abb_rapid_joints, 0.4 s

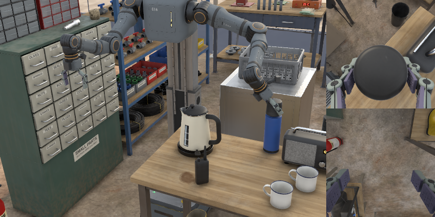R joints 56 0 58 0 -114 0, 641 -217 1196, 0 0 -100, 0 100 0, 106. L joints -16 75 82 49 -93 128, 288 674 1086, -38 43 -82, 74 68 1, 73. Torso joints 941. Camera 2048 1053 1941, -79 -44 -43, -47 88 -4
T_ROB_R: MoveAbsJ [55.8,0.0,58.3,0.0,-114.2,0.0], vmax, fine, tool0;
T_ROB_R: g_MoveTo 105.9;
T_ROB_L: MoveAbsJ [-16.3,74.9,81.7,48.9,-92.5,128.4], vmax, fine, tool0;
T_ROB_L: g_MoveTo 73.3;
Set_torso [940.6];

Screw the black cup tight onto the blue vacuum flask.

T_ROB_R: g_MoveTo 106.0;
T_ROB_L: MoveAbsJ [-16.8,74.8,81.9,48.8,-92.0,128.2], vmax, fine, tool0;
T_ROB_L: g_MoveTo 106.0;
